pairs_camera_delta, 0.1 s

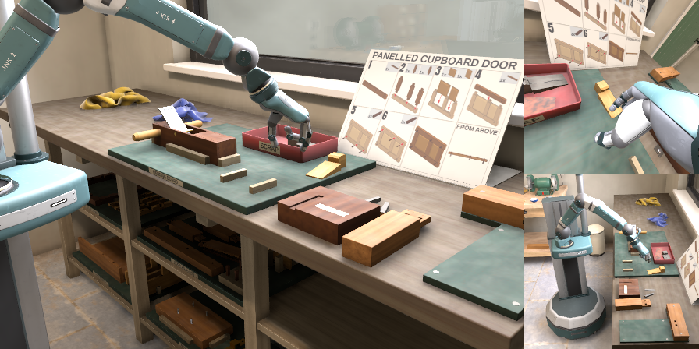R 62 -69 1191, -3 80 60, 98 15 -15, 32, tips 15 14 124, 15 80 126, 7 43 74. Base. Camera 410, -3 -95 -32

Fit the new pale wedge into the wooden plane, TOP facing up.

position x=+2 y=+20 z=+5 rotation rx=+0.0 ry=-0.1 rz=+0.0 grip=-1 thumb thumb_x=+0 thumb_y=+0 thumb_z=+0 index index_x=+0 index_y=+0 index_z=+0 middle middle_x=+0 middle_y=+1 middle_z=-1 | base forward=+0 left=+0 turn_left=+0.0
